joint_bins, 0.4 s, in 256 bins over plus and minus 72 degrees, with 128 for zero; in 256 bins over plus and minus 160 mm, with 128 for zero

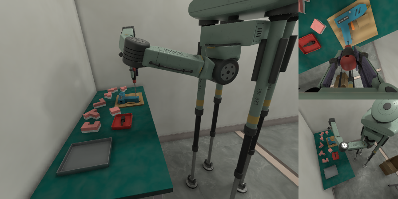R joints 27 105 76 95 74 102 -66, 343 -493 211, 0 0 -100, -86 -51 0, 31. Torso joints 604. Base. Camera 828 260 414, -57 -72 -41, -76 65 -7

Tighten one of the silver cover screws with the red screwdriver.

127 129 129 128 127 127 220 48 128 128 128 128
